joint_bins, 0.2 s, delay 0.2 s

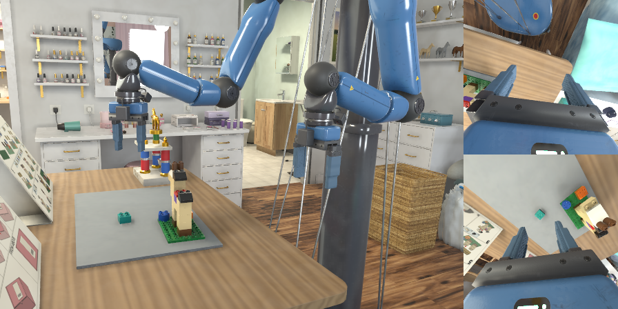R joints -2 21 89 0 -111 -46, 553 -197 219, -1 0 -100, -75 67 1, 56. L joints 1 -29 137 0 -108 -1, 251 220 195, 0 0 -100, 0 100 0, 94. Torso joints 828. Base. Camera 871 848 424, -52 -83 -20, -85 53 3

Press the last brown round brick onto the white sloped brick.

done
